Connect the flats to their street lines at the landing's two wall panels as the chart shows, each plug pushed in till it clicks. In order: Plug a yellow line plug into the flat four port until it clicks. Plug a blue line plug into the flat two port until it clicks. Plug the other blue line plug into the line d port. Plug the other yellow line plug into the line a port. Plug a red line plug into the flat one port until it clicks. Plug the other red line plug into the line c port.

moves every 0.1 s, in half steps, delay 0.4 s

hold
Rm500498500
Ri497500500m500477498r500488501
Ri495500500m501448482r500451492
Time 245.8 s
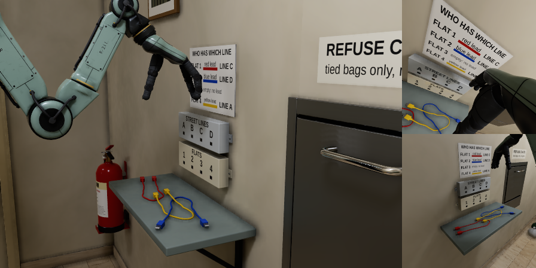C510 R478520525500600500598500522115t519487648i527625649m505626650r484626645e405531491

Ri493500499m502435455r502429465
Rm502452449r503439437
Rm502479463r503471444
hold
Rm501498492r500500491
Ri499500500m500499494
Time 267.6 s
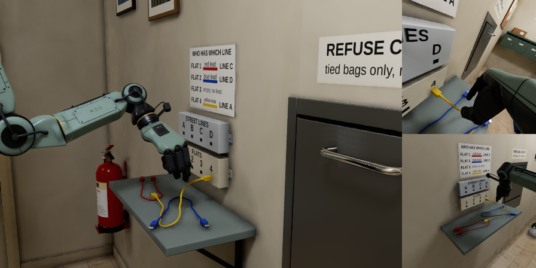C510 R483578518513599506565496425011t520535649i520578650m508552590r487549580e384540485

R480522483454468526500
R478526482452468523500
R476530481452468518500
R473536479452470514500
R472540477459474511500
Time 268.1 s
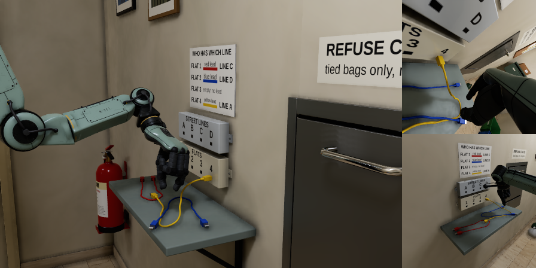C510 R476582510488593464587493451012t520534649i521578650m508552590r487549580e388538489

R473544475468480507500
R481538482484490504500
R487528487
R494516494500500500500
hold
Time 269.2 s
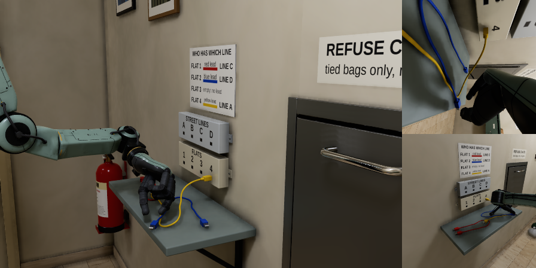C510 R468595501492566426598491481012t520534649i521578650m508552590r487549580e382540488

R501528479500498500500
R500528488500498500500
R501520498
R501510505
R501502510
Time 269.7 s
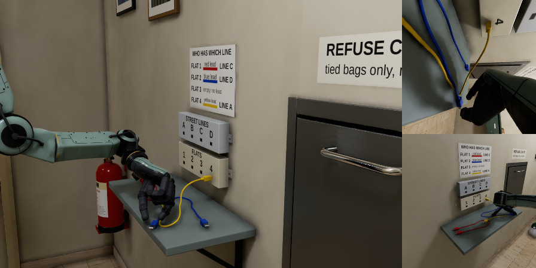C510 R468600496492567426598490481012t520534649i521578650m508552590r487549580e380541485

R502500513
R502500513
R502500508
R501498505
hold
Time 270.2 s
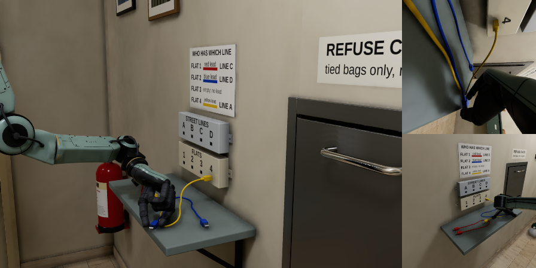C510 R468602498493567426598490481012t520534649i521578650m508552590r487549580e381540486

hold
hold
hold
Rt500505500i500498501
Rt500506500i500496501
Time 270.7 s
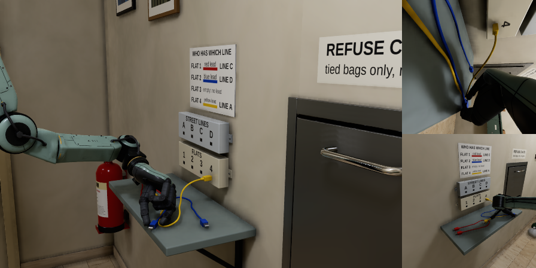C510 R469602499493567426598490481012t520534649i521578650m508552590r487549580e382540487

Rt500506500i501495500
Rt500505500i501493500
Rt500500499i501492499
hold
Rt500502499i500496499
Rt501512498i502489497m500500498r500500498
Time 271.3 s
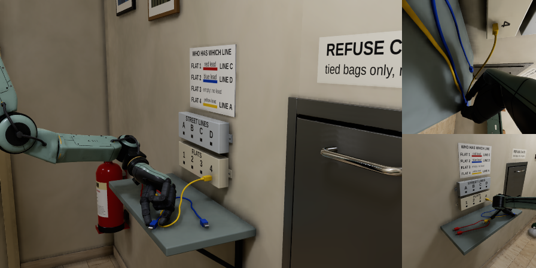C510 R469602499493567426598490481005t520539649i521575651m508552590r487549580e382540487

Rt502520494i503481493m500499496r500500496
Rt503525492i505476490
Ri504476490m500500496r500500496
Rm500500496r500500497
Rm500500496r500500497
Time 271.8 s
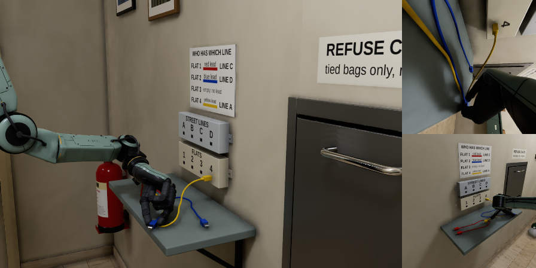C510 R469602499493567426598490481002t519540649i521571651m508552589r487549579e382540487

Rm500500496r500500497
hold
R501498503m500500496r500501497
R500484507
R502466517500496500500m500500497r500501497
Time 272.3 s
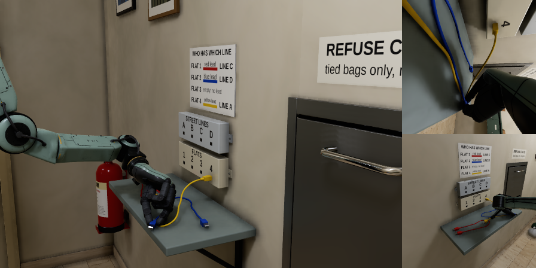C510 R469602499493567426598490481000t518543648i522569650m508552583r487549573e382540487

R499458534500480500500
R495460548500462500500m500501498r500501498
R493468547500450500500
R493476543500446500500
R496482539500444500500m500501499r500501499
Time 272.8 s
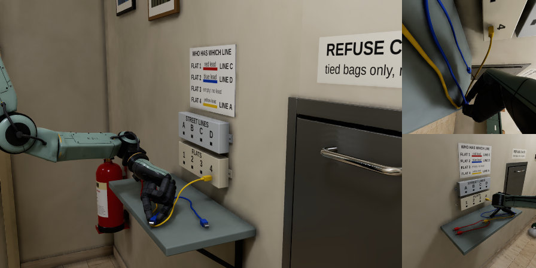C510 R469597502495567426598490485000t518542648i521569650m508552578r487550569e380540486

R497486537501444498500
R498488536503444499500
R498490536502442501500
R499490534500442500500
R500492532503444499500
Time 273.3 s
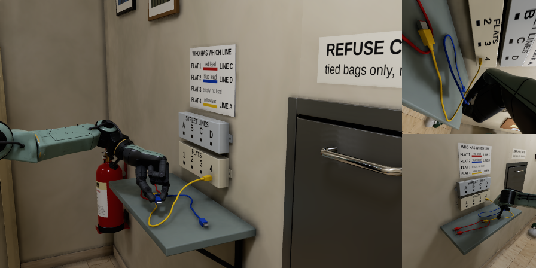C510 R469590515531567432594490533001t518542649i521569650m508553576r487551568e367543474

R500492528503450499500
R500494523502456501500
R500496523502460501500
R504494521503466499500
R503496518501470498500
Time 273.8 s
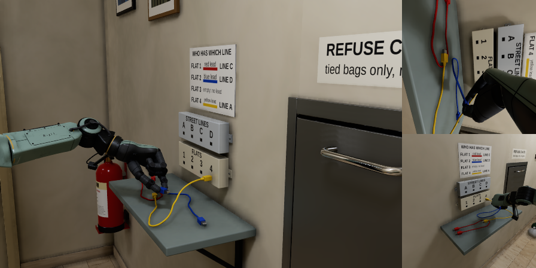C510 R470587526560568458564490576001t518541649i521570650m508554576r487552567e357543463

R502498517500470500500
R503498515502470501500
R504496516502472501500
R505496519500472500500
R505496519500470500500
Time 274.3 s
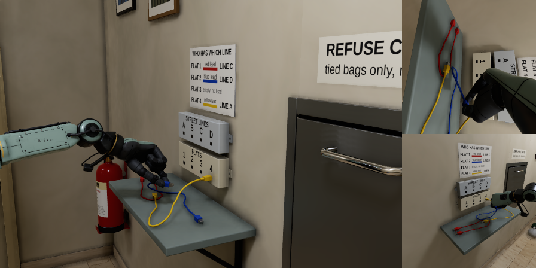C510 R470585533571567481535490593001t518541649i521570650m508554576r487552567e354543462

R505496519501468503500
R506496525501464503500
R508494530500460500500
R513494538500456500500
R518494545499450502500
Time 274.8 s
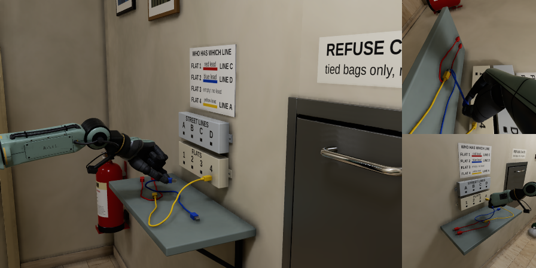C510 R472584539573568501507490599001t518541649i521570650m508554576r487552567e357543465

R525492552501454503500
R533492559501468503500
R531494551499482502500
R525496533
R515498518
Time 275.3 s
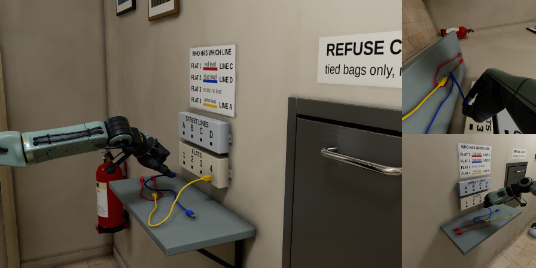C510 R475582550567568531467490594001t518541649i521569650m508554576r487552567e373543473

hold
hold
hold
hold
hold
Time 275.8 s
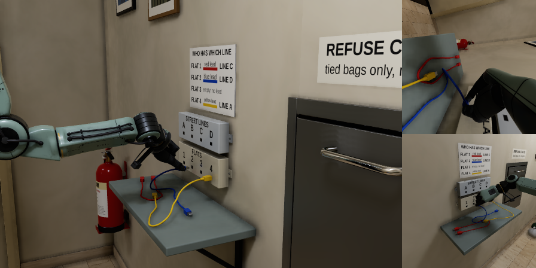C510 R481581561562568538456490589001t518541649i521569650m508554576r487552567e384541478

R502500501
R508502502498502499500
R513502505497502498500
R514502508498502499500
R510500506
